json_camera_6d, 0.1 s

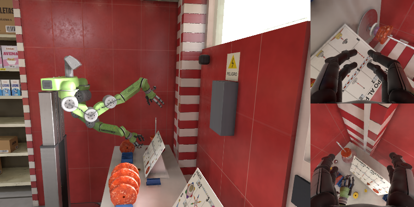R 6 2 1786, 44 68 59, 71 14 -69, 126, tips 18 -74 147, 18 74 147, -18 74 147, -18 -74 147. L -131 366 1888, 64 49 59, 18 -84 51, 24, tips 19 20 146, 18 -20 147, -18 -20 147, -18 20 147. Base. Camera 864, 1 -98 -17
{"right": {"position": [0.006, 0.002, 1.786], "rotation": [0.549, -0.720, 0.425, 0.712, 0.135, -0.689], "gripper": 0.126, "thumb": [0.018, -0.074, 0.147], "index": [0.018, 0.074, 0.147], "middle": [-0.018, 0.074, 0.147], "ring": [-0.018, -0.074, 0.147]}, "left": {"position": [-0.131, 0.366, 1.888], "rotation": [-0.750, 0.214, 0.626, 0.182, -0.843, 0.506], "gripper": 0.024, "thumb": [0.019, 0.020, 0.146], "index": [0.018, -0.020, 0.147], "middle": [-0.018, -0.020, 0.147], "ring": [-0.018, 0.020, 0.147]}, "base": [0.000, 0.000, 0.000]}

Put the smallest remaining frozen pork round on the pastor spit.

{"right": {"position": [0.006, 0.001, 1.786], "rotation": [0.548, -0.721, 0.424, 0.711, 0.135, -0.690], "gripper": 0.126, "thumb": [0.018, -0.074, 0.147], "index": [0.018, 0.074, 0.147], "middle": [-0.018, 0.074, 0.147], "ring": [-0.018, -0.074, 0.147]}, "left": {"position": [-0.154, 0.377, 1.839], "rotation": [-0.739, 0.304, 0.601, 0.158, -0.789, 0.594], "gripper": 0.023, "thumb": [0.019, 0.020, 0.146], "index": [0.018, -0.020, 0.147], "middle": [-0.018, -0.020, 0.147], "ring": [-0.018, 0.020, 0.147]}, "base": [0.000, 0.000, 0.000]}
